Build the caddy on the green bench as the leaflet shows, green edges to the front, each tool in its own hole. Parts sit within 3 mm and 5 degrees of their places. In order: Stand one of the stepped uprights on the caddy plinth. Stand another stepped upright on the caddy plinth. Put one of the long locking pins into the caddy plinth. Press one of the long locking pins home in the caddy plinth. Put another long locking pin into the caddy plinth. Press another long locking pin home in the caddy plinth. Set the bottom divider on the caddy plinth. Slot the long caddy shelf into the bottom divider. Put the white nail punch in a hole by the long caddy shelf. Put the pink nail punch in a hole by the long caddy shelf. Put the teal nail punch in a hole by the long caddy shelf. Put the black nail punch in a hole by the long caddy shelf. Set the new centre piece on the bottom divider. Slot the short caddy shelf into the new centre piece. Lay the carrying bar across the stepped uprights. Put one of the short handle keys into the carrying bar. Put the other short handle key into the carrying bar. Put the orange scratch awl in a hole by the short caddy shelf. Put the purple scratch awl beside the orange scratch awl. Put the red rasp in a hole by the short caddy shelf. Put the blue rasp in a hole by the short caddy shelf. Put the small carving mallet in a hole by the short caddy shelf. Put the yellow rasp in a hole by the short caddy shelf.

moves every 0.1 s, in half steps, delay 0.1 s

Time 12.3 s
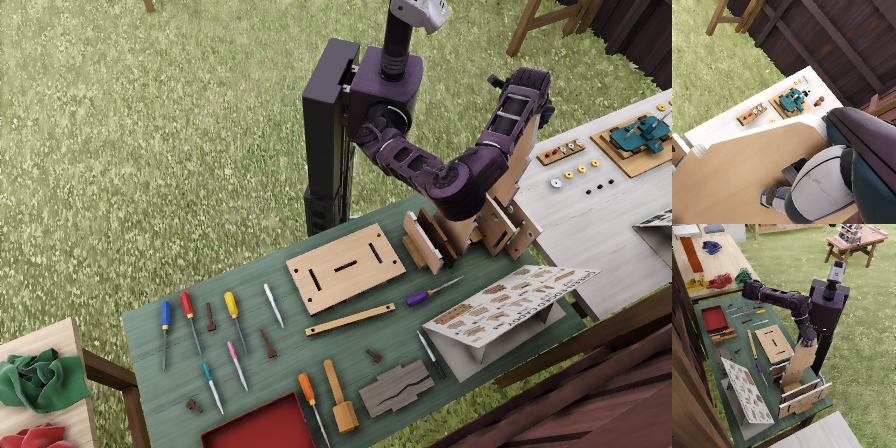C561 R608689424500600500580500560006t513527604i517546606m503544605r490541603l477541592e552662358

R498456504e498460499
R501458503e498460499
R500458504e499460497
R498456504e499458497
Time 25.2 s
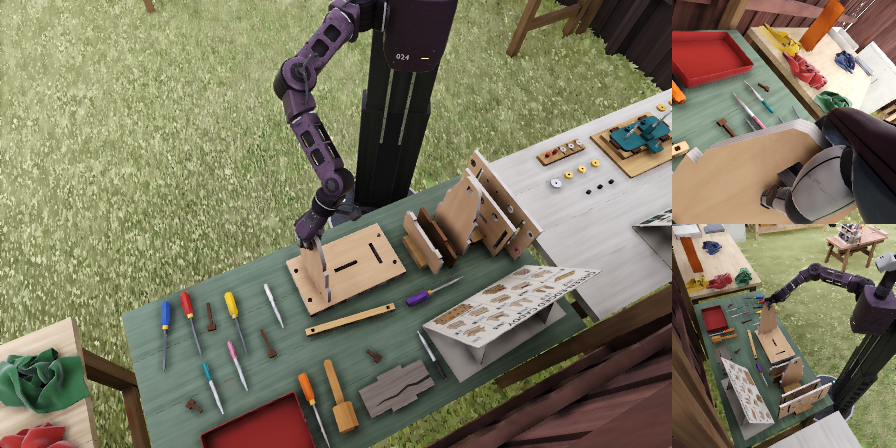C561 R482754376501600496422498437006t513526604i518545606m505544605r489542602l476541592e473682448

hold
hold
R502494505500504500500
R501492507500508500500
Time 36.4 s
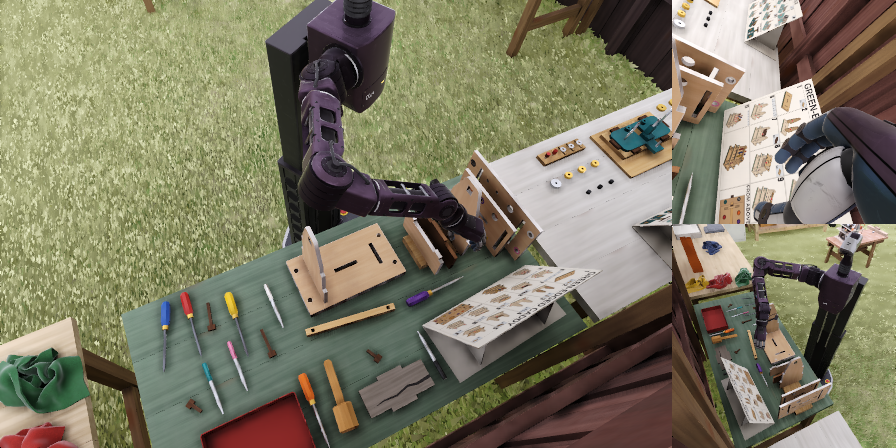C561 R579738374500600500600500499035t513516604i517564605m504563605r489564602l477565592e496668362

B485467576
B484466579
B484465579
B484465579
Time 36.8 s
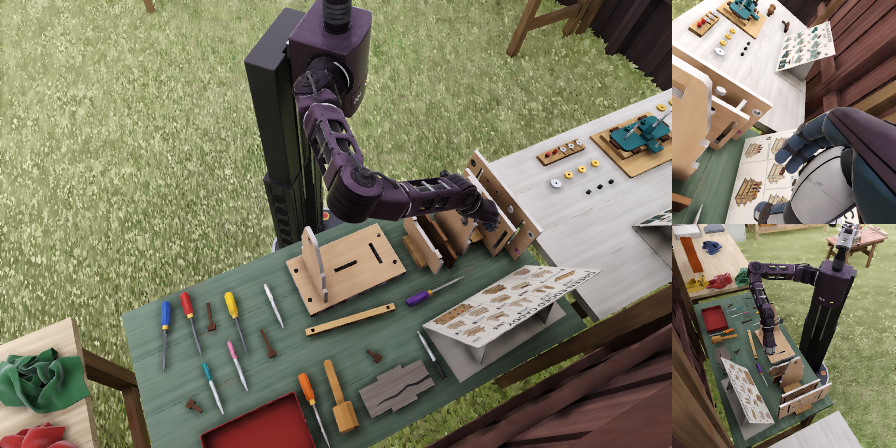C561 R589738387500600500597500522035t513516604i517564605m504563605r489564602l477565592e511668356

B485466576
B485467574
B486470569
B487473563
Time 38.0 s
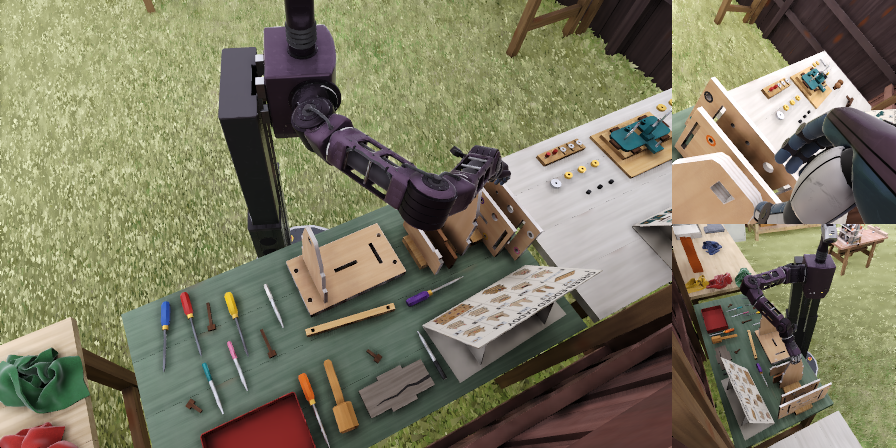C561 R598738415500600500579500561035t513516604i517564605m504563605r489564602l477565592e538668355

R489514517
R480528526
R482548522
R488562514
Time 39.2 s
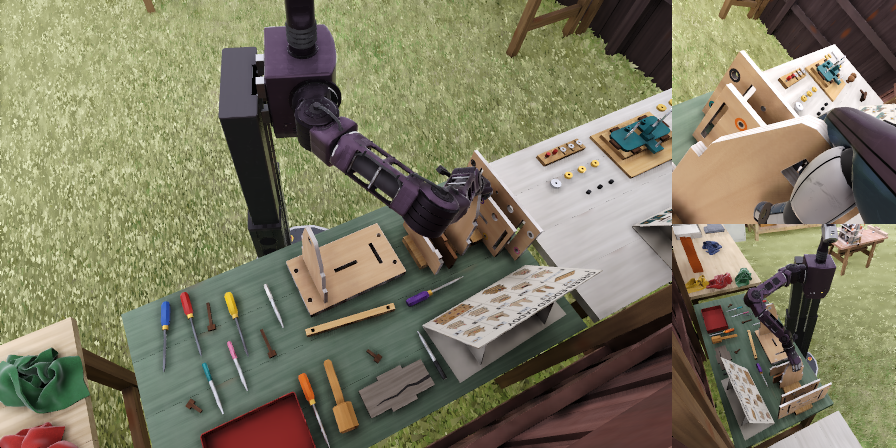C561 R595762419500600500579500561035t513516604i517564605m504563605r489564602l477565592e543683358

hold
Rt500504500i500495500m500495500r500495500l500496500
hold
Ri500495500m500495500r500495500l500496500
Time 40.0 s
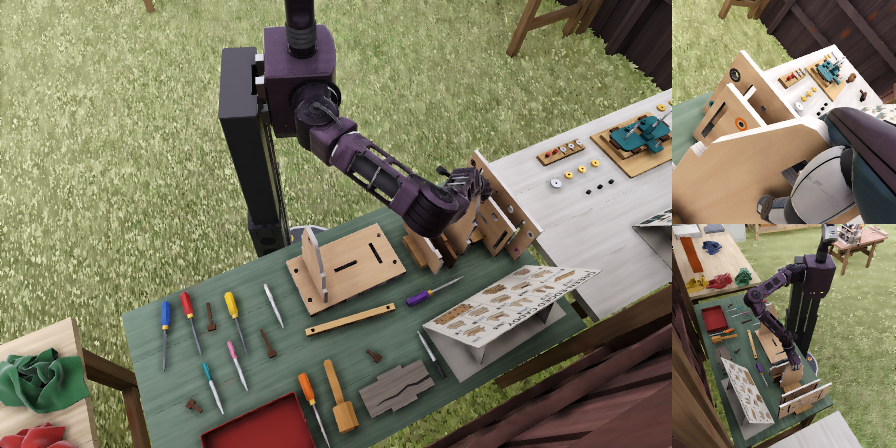C561 R595762419500600500579500561020t513521604i517555605m504554605r489555602l476557592e543683358

Rt500503500i500495500m500495500r500494500l500494500
Rt500504500i500495500m500495500r500494500l501494500
Ri500495500m500495500r500494500l501494500
Rt500499500i500495500m500495500r500494500l500494500
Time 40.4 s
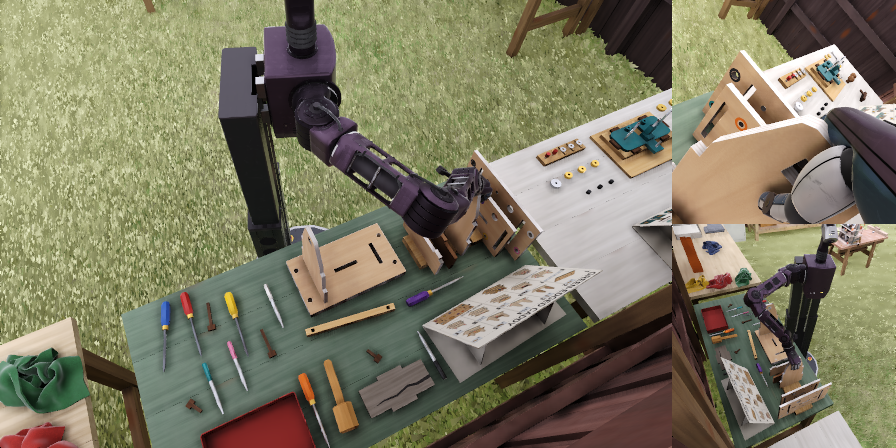C561 R595762419500600500579500561011t513524604i517549605m504547605r489547603l477549592e543683358

Ri500495500m500495500r500495500l500495500
Rt500507498i500496498m500499499r500496500l500496500
Rt502523492i499491495m500497497
Rt504535484i499485492m500494495
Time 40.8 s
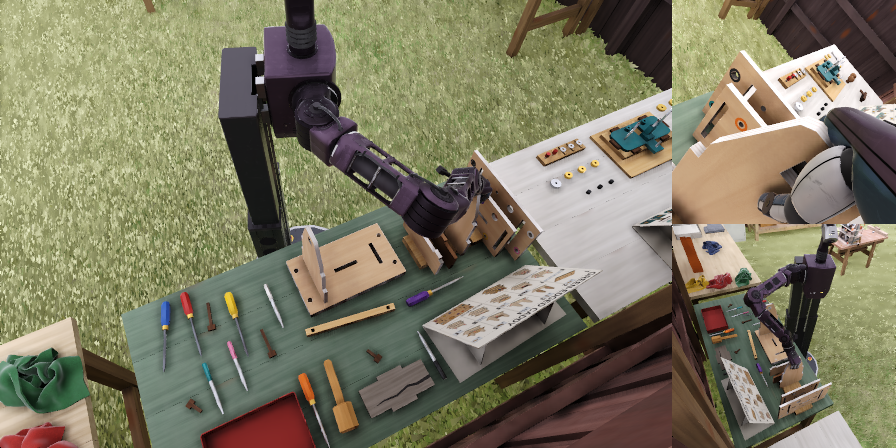C561 R595762419500600500579500561008t513525604i517547605m504545605r489542603l477544592e543683358

Rt504535482i499482491m501491495
Ri500481491r501494497
Ri499480490m501490495r502492496l500499500
R499488502
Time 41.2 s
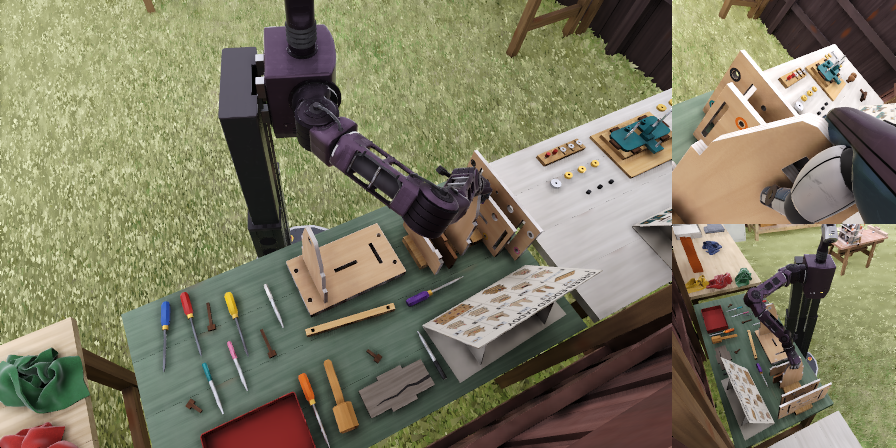C561 R595762418500600500579500561006t514527604i517547605m506545604r489541602l477543592e543683358

R499470502r501494497
R499452502
R498442504e494456495
R496442503e492458494
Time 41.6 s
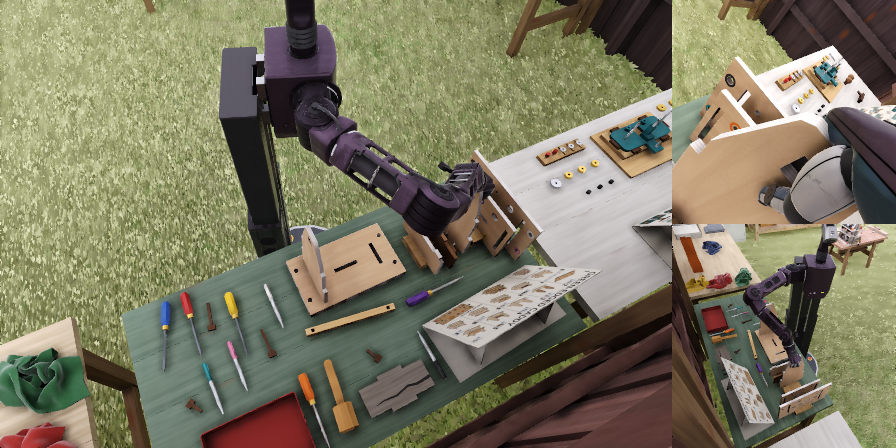C561 R595755418500600500579500561006t515527604i519547605m507544604r489541602l477542592e542677357

R498446504
R496462503
R498478504
hold
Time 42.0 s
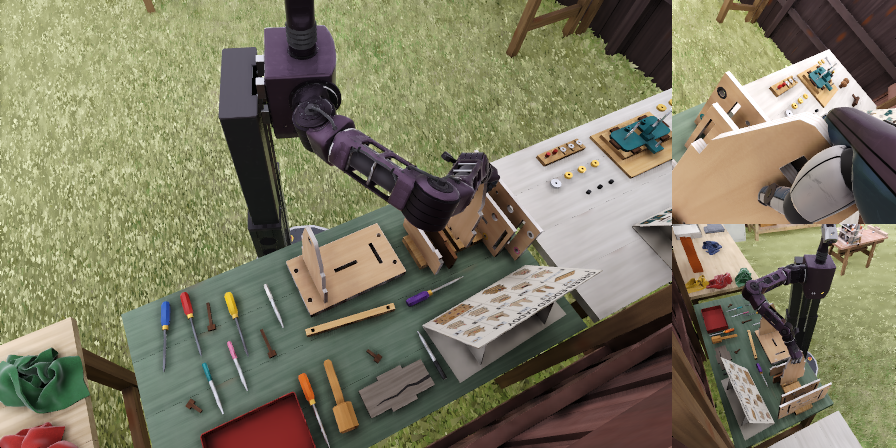C561 R595747419500600500579500561006t515527604i519547605m507544604r489540602l477542592e541673356

hold
hold
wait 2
R491482518500502500500t501534482
R487466536
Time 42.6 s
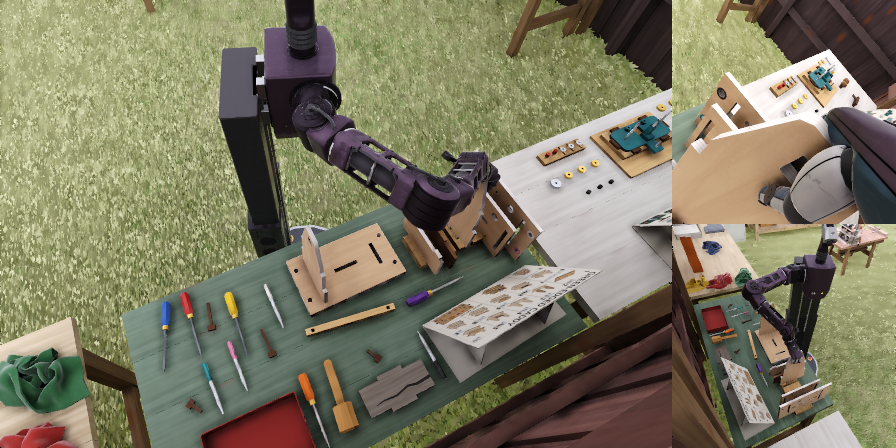C561 R595747419500600500579500561006t515527604i519547605m507544604r489540602l477542592e541672357

R483446556500500500500
R483434570499496502500
R484426572499490502500
R487426567500484500500
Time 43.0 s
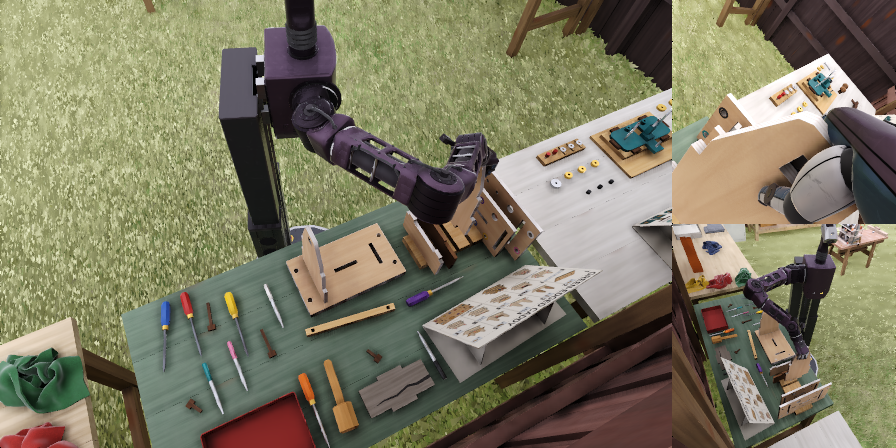C561 R592734432499600500578500563006t515527604i519547605m507544604r489540602l477542592e545666362

R491438554500484500500
R494450539500486500500
R496472522500490500500e504478513
hold
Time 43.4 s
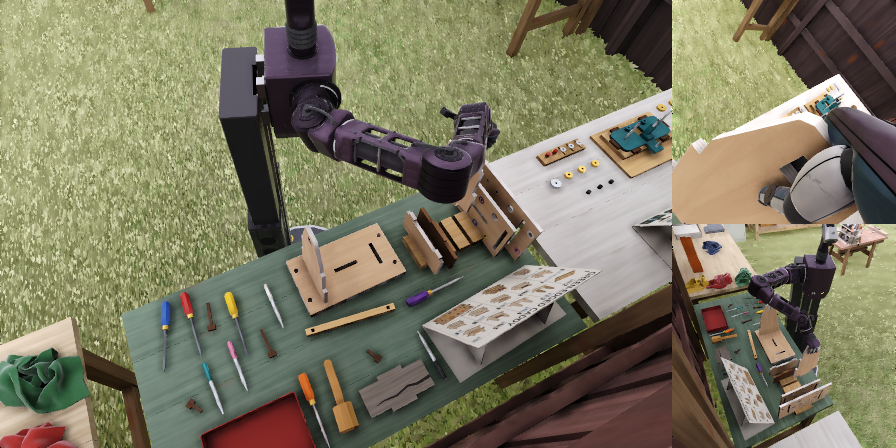C561 R591725439499600500572500569006t515527604i519547605m507544604r489540602l477542592e547660366

hold
Rt500534482m498489494r502494497
hold
hold
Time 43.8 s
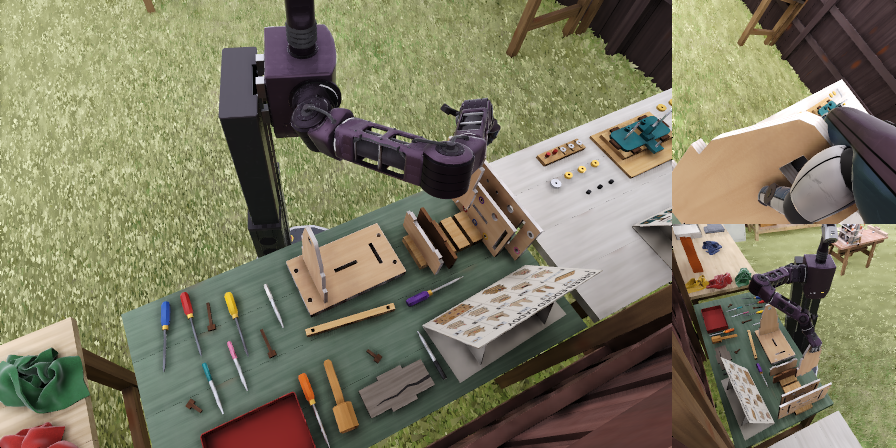C561 R591725440499600500571500570006t515527604i519546605m507544604r490540602l477542592e547660366

B499500500
B493498497
B482495491
B469492485
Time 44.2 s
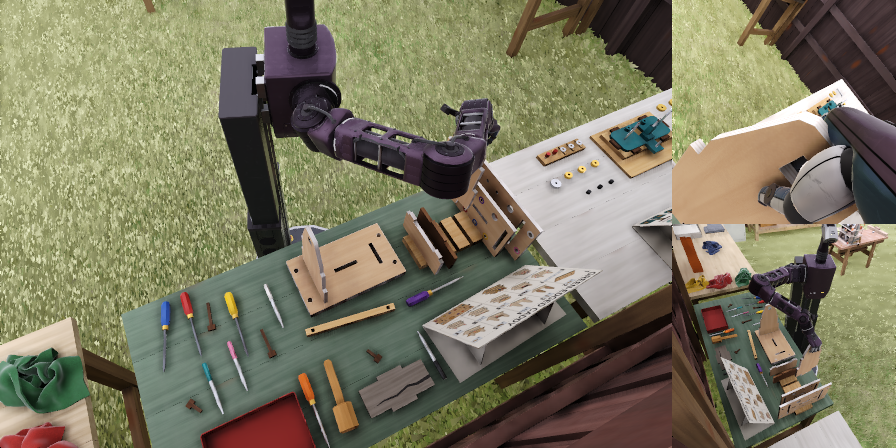C561 R589725438499600500572501569006t515527604i519546605m507544604r491541602l477542592e542660364

B457489480
B448487476
B441486473
B439485471
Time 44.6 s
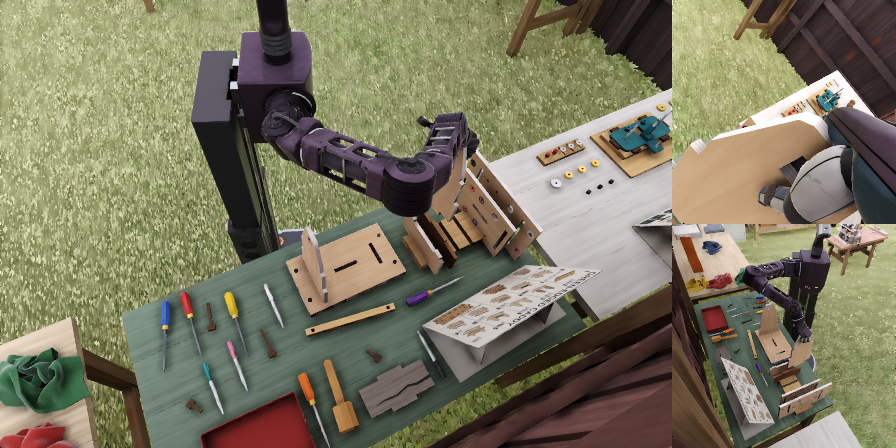C561 R569724424500600500576500565006t515527604i519546605m507544604r491541602l477542592e515660352

B440485471
B445487474
Ri497481491m497488493r500495497 B452489478
B461490481
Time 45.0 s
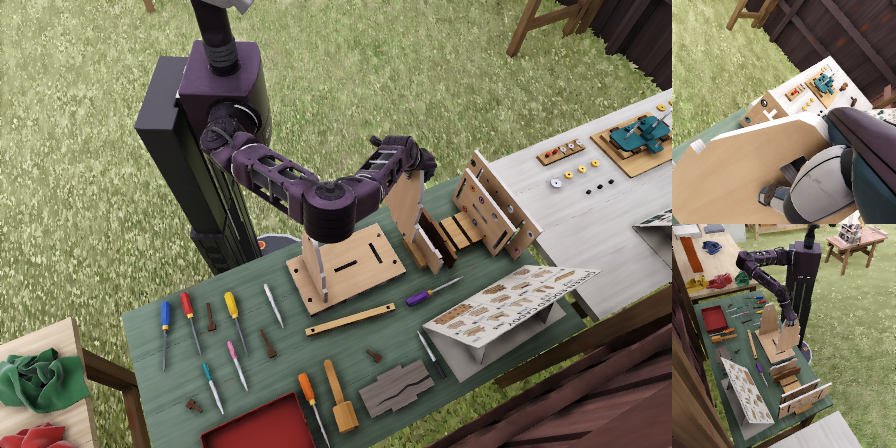C561 R541724407500600500581500559006t515527604i519546605m507544604r491541602l477542592e484660341

Rm498489494 B473493487
Ri498480490m500492496r501495497 B486496493
Rt500534482m500493497
hold
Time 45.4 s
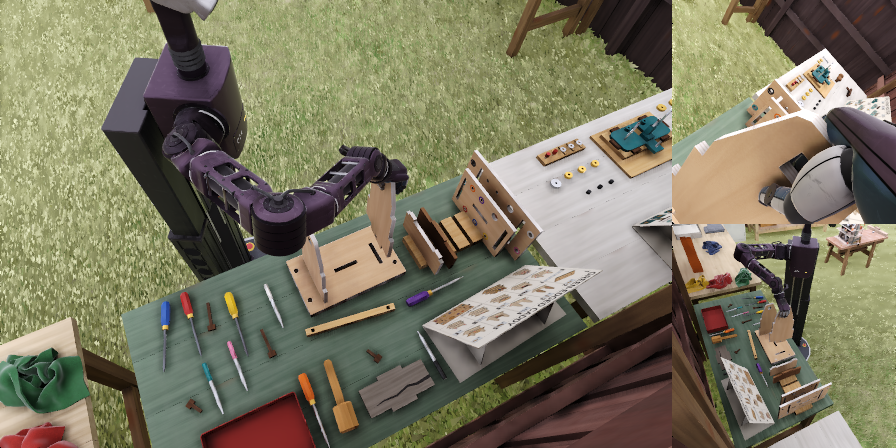C561 R530724402500600500583500556006t515527604i518547605m504544604r490540601l477542592e474660338

R505500503
hold
hold
hold
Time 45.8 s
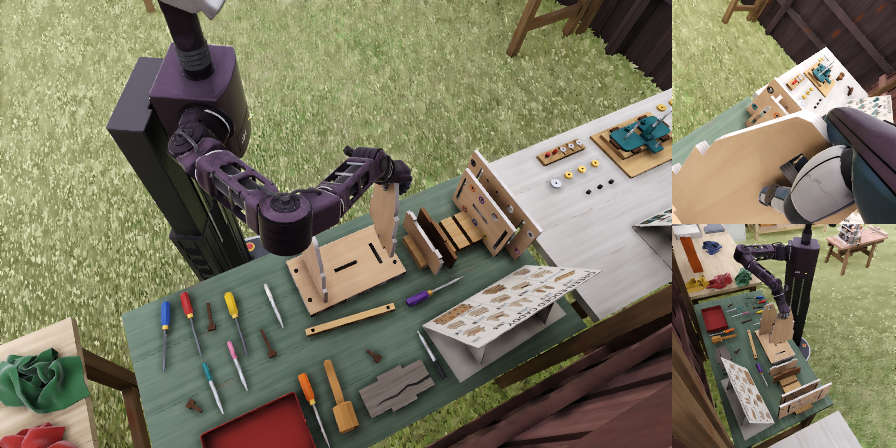C561 R532725402499600500583500556005t515527604i518547605m502544605r490540601l477542592e474660338

hold
Rt499534482m502494496r500496498
hold
hold
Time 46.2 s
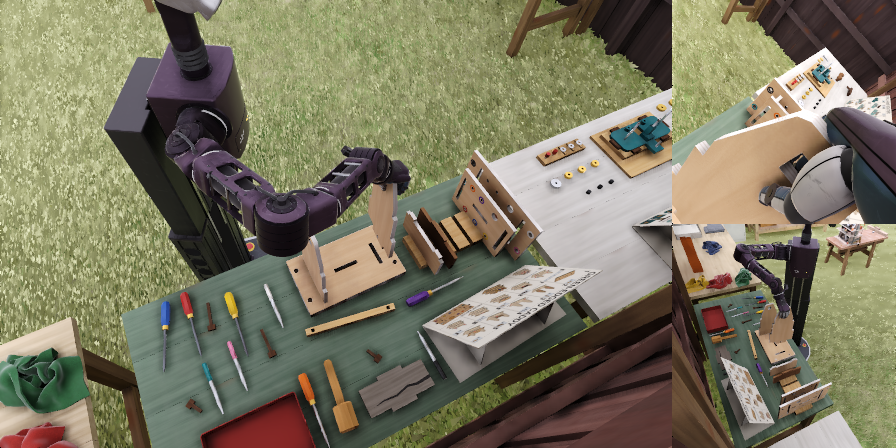C561 R531725402499600500583500556006t514527604i518547605m503544605r490540602l477542592e474660338

R496500503m500491495r502494497
R497516501
R502538501500498500500
R504564502500494500500i499479489m501493496r500496498
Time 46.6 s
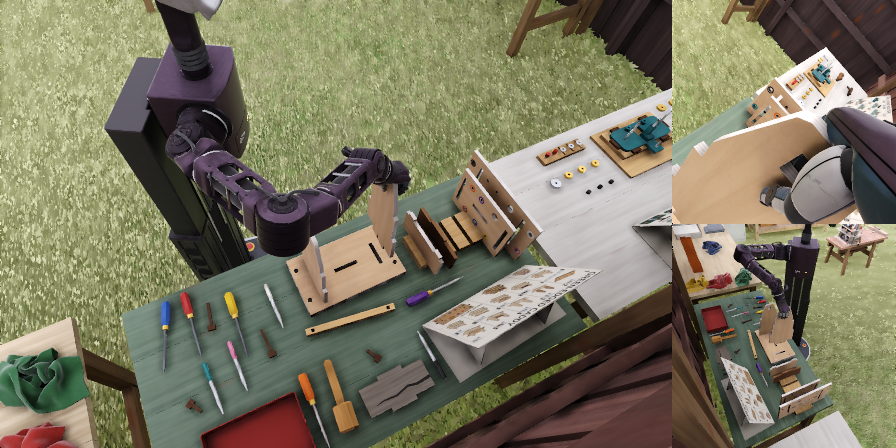C561 R531727402500600500583500556005t514527604i518547605m503544604r491541602l477542592e475662338

R505582503498490499500
R501588503498492499500
R494586504500494500500t499533483m501492496r501495497
R492570503500496500500
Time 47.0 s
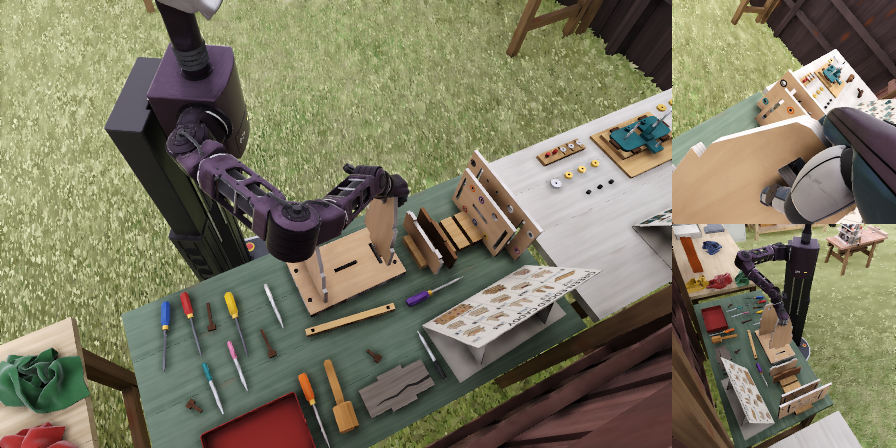C561 R532745402499600500579501561005t514527604i516547605m503544604r490541602l477542592e478672339

R494554504
R496528503
R498510504
hold
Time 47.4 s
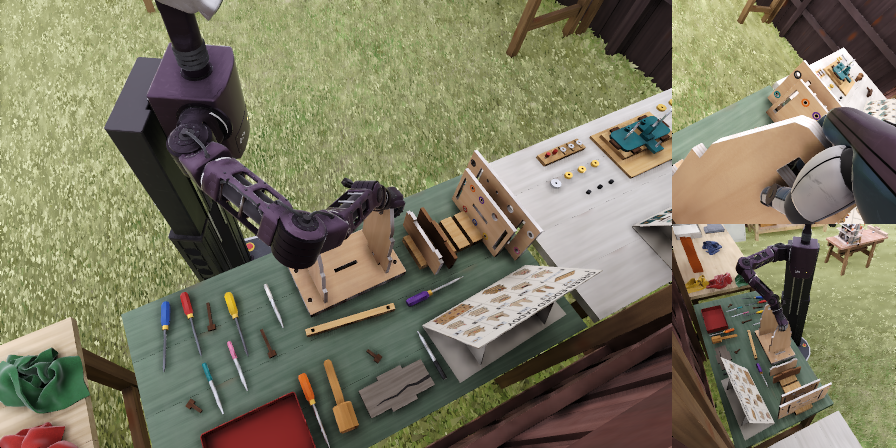C561 R532753402499600500579501562005t514527604i516547605m502544605r490541602l477542592e479677340

hold
hold
R497496501503498499500
R497498501504498497500
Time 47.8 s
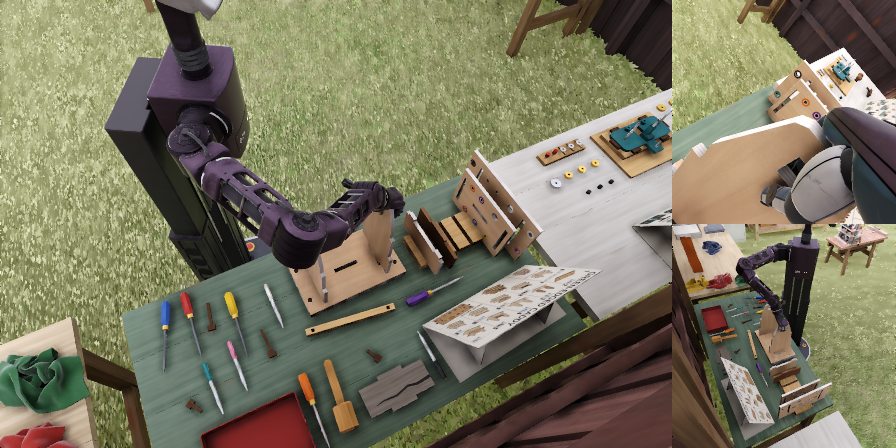C561 R532753402499600500579501562005t514527604i516547605m502544605r490541602l477542592e479677339

R499500502504498496500t498533483r501496498
R498500504504496497500
R498498504
hold
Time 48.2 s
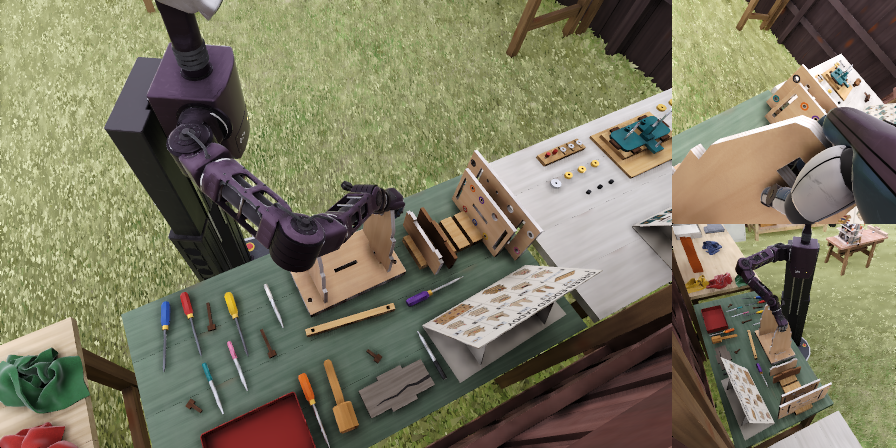C561 R532754402501600503577497563006t513527604i516547605m502544605r490542602l477542592e478678339

hold
R496498503500502500500
hold
R498500504501504498500
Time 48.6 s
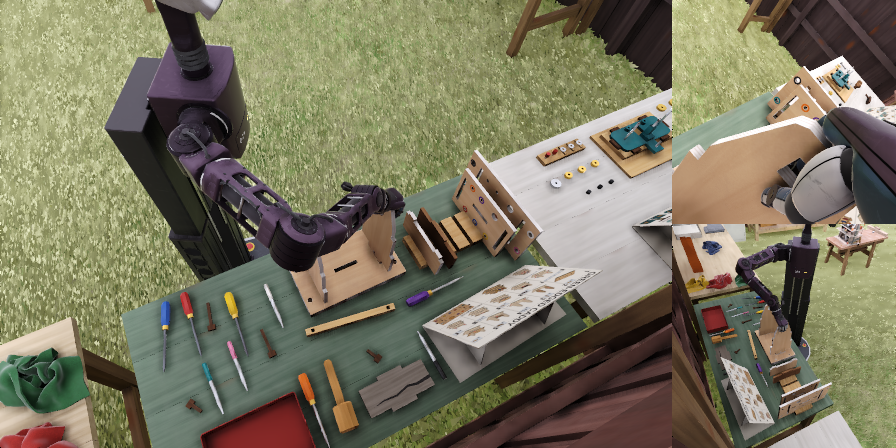C561 R532754402501600503578497563006t513527604i516547605m502544605r490542602l477542592e478678339

hold
R498500504500504500500
R498500504
R497504505
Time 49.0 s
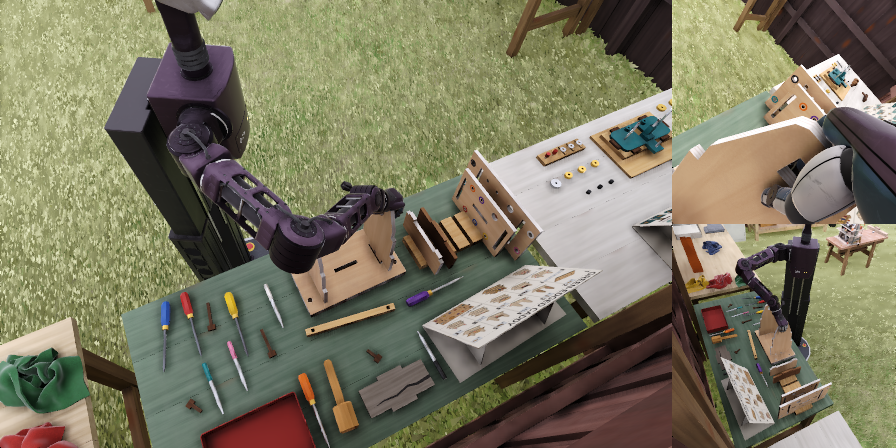C561 R532754402501600503579497561006t513527604i516547605m502544605r490542602l477542592e478680338

R498506504
R498506504m502491495r500496498
R496508503
R496508503
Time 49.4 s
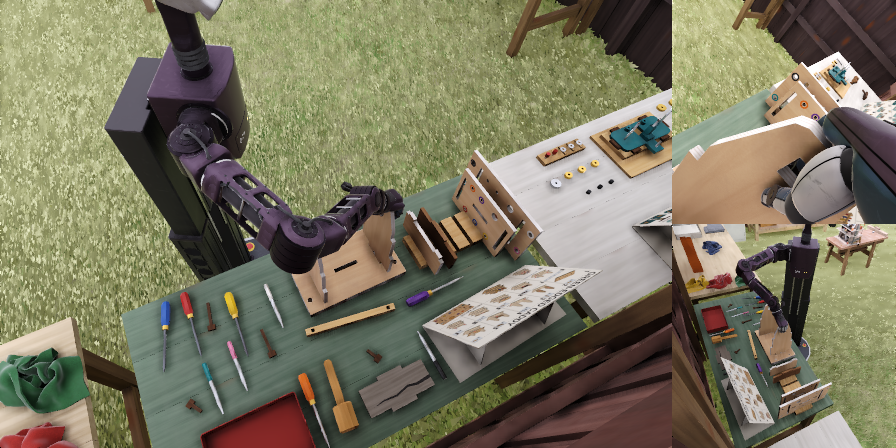C561 R532756402501600503579497561006t513527604i516547605m503545605r490542602l477542592e478681339

R496508503
R498508504
R498510504
R498510504
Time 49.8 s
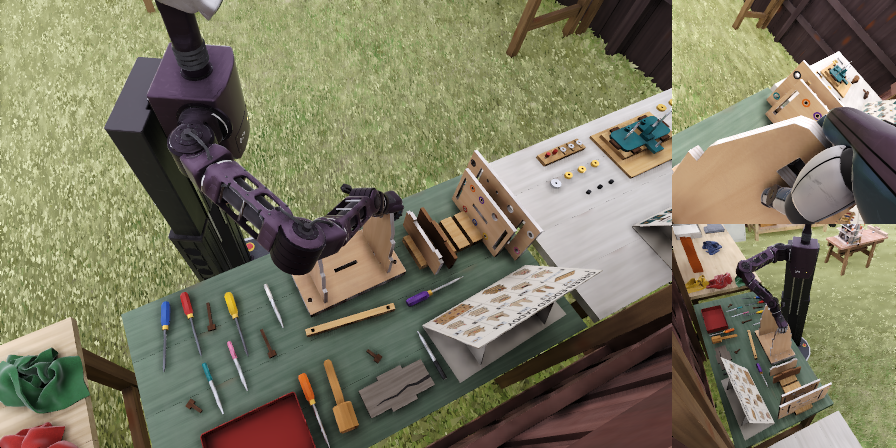C561 R532758402501600503579497561006t513527604i516547605m504545605r490542602l477542592e479683339

R497510501
R497510501
R497510501
R498506504
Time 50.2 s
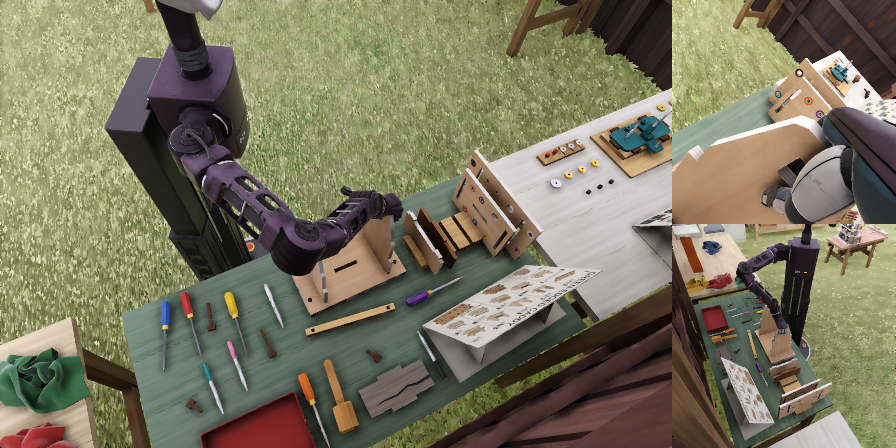C561 R532761402501600503579497561006t513527604i516547605m504545605r490542602l477542592e479685339

hold
hold
R498498504
hold
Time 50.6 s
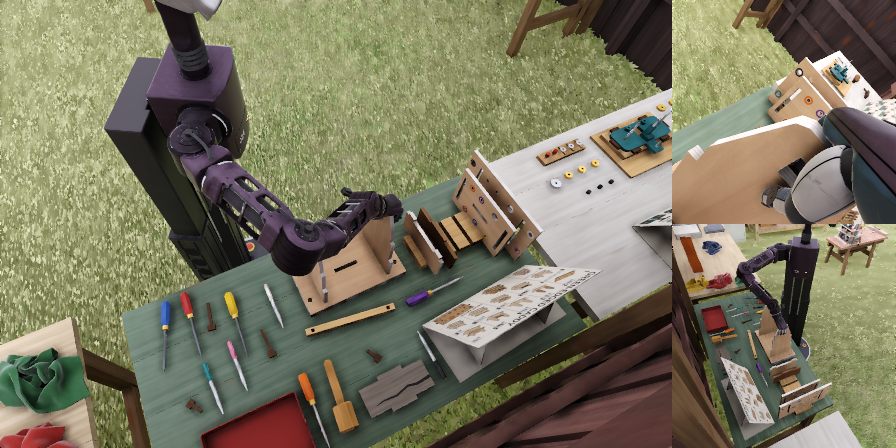C561 R532761402502600503579497561006t513527604i516547605m504545605r490542602l477542592e479685339

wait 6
Rt499524490i500484493m500493497r501497499
Rt499507498i500495498m500498499r500499500
Rt500499500i500501500m500501500r500501500l500501500
Rt500497500i499504500m500504500r500504500l500504500
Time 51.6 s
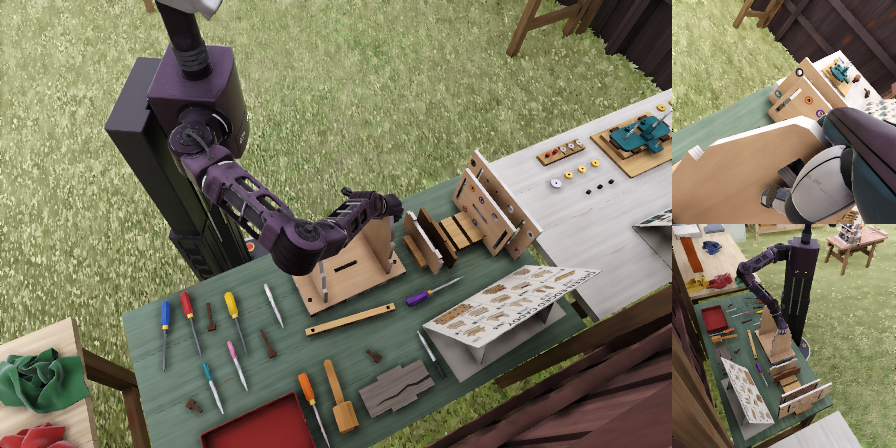C561 R532761402501600503579497561008t513525604i517547605m504545605r490543602l477543592e479684339

Rt500496500i499506500m500507500r500503499l500507500
Rt500484500i500518500m500519500r500523500l501522500
Rt500487500i501516500m500516500r500520500l500521500
Rt500493500i501510500m499512500l499515499
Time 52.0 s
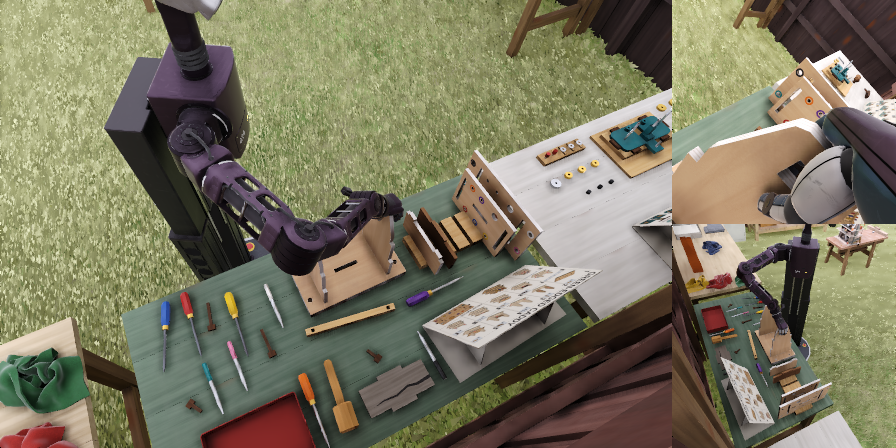C561 R532761402501600503579497561036t513513604i516563606m505561605r490561602l477562593e479684339

Rm499504500r500505500l500506499
Rr500502500
Ri501500500
hold
R499494502
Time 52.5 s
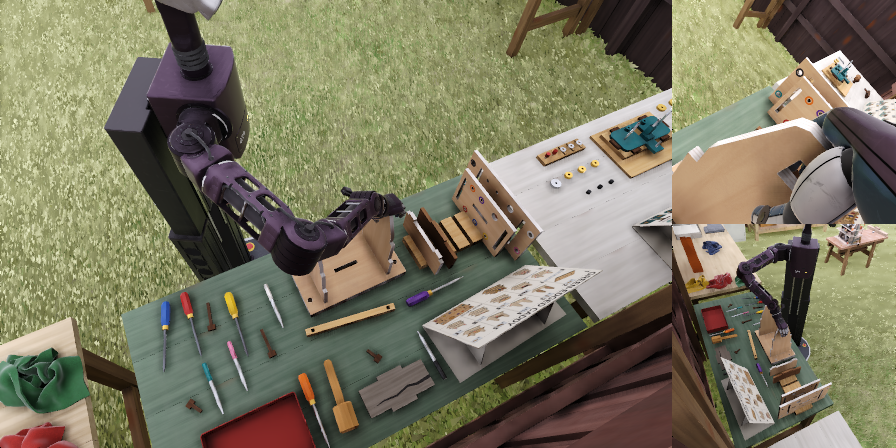C561 R532761402501600503579497561040t513512604i518565606m504565605r490566602l477567592e479684339

R497474501
R496448503
R496418503
R496404503
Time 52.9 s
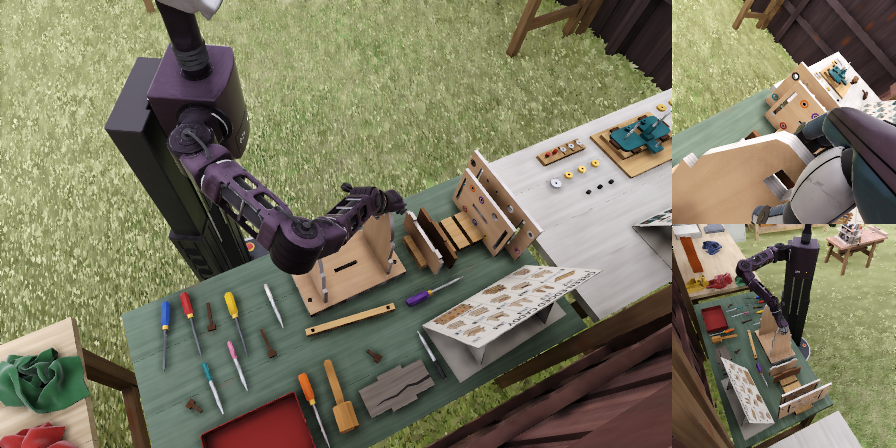C561 R532752402502600503579497561040t513513604i518565606m504565605r490566602l477567592e478678338

R497412501
R498434504500500500500
R498464504
R499484502
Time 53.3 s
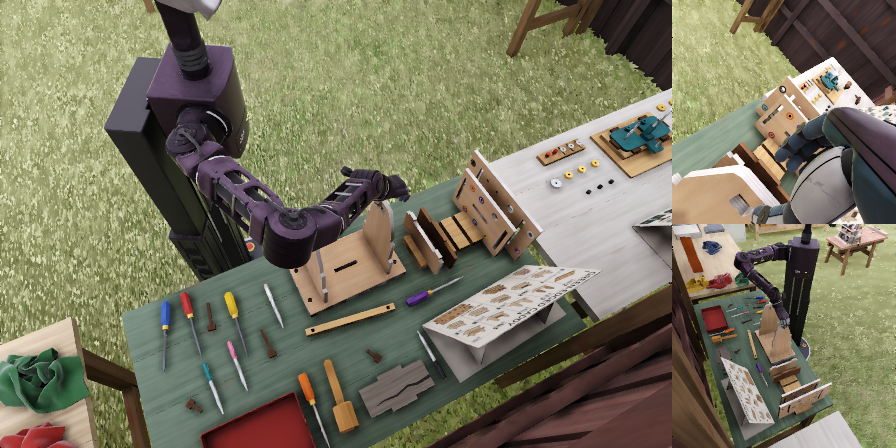C561 R532738402502600503579496561040t513513604i518565606m504565605r490566602l477567592e476670337

R499498502
hold
R498500504
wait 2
Rt499497501i499504501m500496498r500499500
Rt499490501i497512501m500485489r500487495l501493500
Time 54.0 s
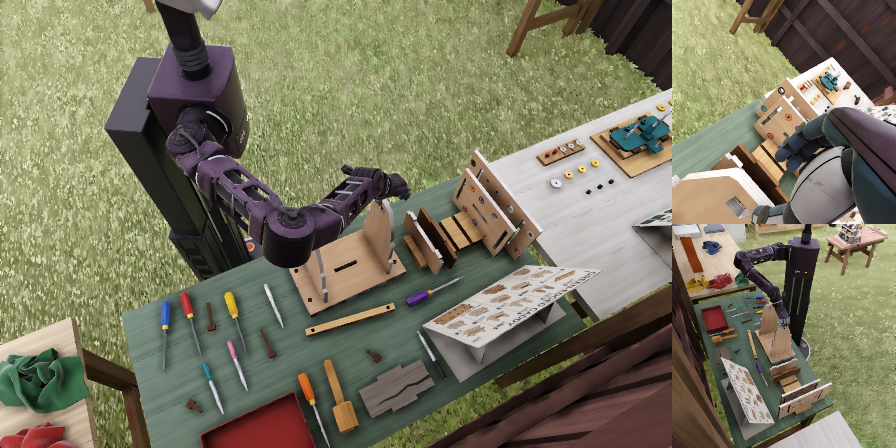C561 R532738402502600503579497561041t513512605i518566606m504564605r490566602l477567592e475669337

Rt500483500i496519499m501475474r501474481l504475492
Rt500481498i496518497m501479467r502471461l505466473
Rm501488474r502483461l503475462
Rr500495476l501492469
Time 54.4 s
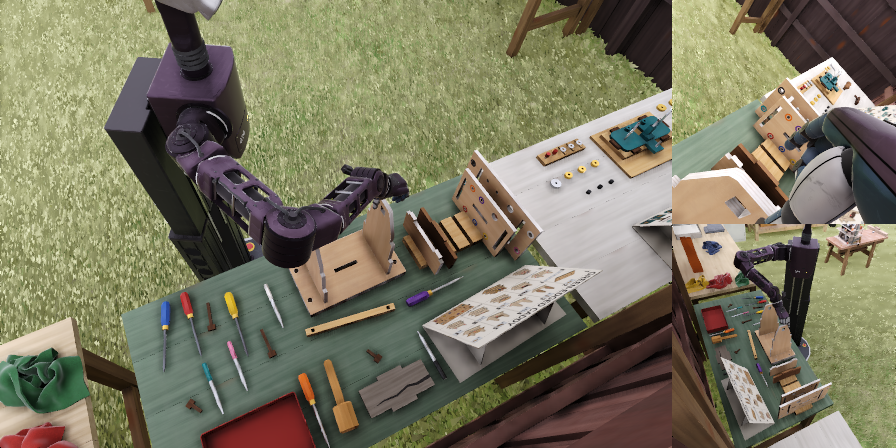C561 R532738402502600503579497561059t512491604i513588604m505537568r492534560l482532559e475669337

Rm501498494r500500491l500500486
Rm501499495r500500498l501500498
Rm500500496r501500499l501500498
Rr500500499 B500497495
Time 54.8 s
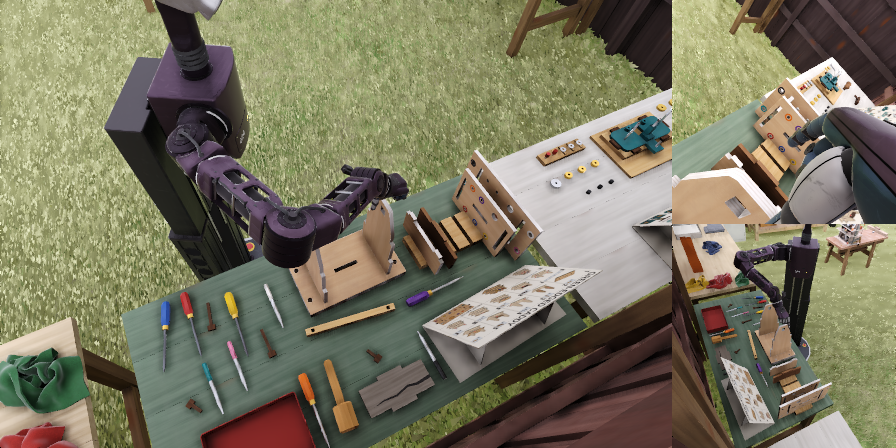C561 R532738402502600503579497561060t512490603i513589604m505536563r492534556l482532551e475669337

Rl500500499 B498488482
Rl500500499 B496476464
B494466449
B492461441
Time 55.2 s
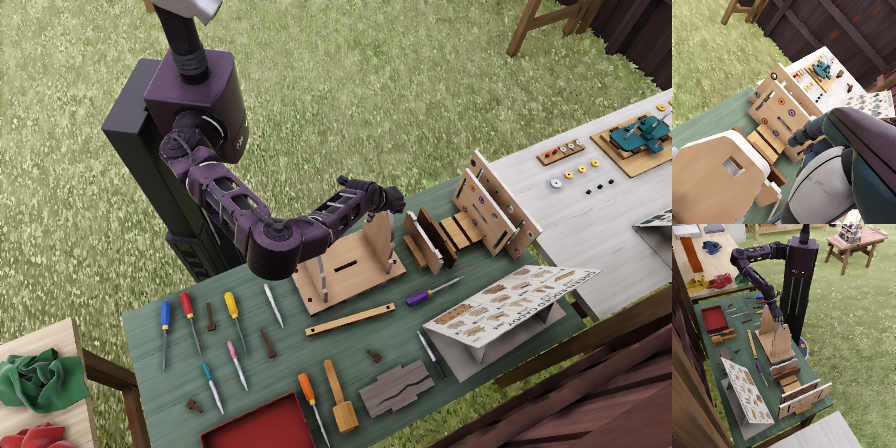C561 R526738383502600503585497553060t512490603i513589604m505537562r491534555l482533550e463669322

B492460440
B493465447
B495475461
B498488481
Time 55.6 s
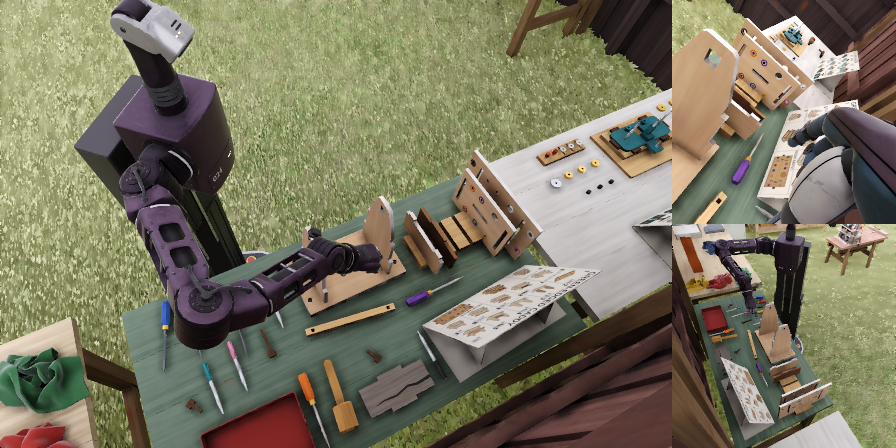C561 R510737349503600504592496539060t512490603i513589604m505537562r491534555l482533550e440669301

hold
hold
hold
hold
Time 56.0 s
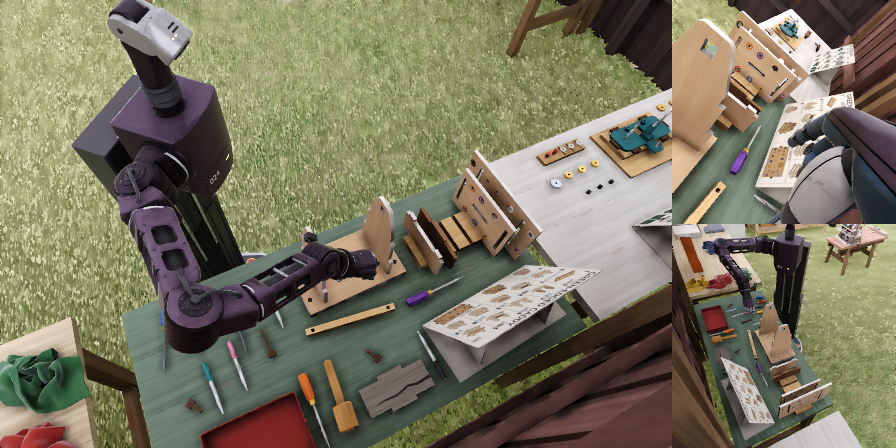C561 R511738349502600503592497538060t512490603i513589604m505537562r491534555l482533550e439669300

hold
hold
hold
hold
